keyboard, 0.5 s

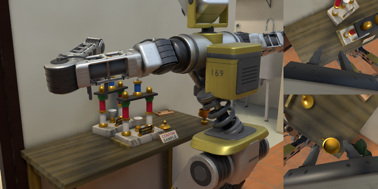R 316 430 1517, -31 95 1, 3 0 100, 74. L -171 290 1169, -2 94 35, 100 -1 6, 50. Base. Camera 532, 0 24 97, 100 1 0

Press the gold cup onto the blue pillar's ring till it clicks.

L> a43 f30 s86 i4 q9 j1
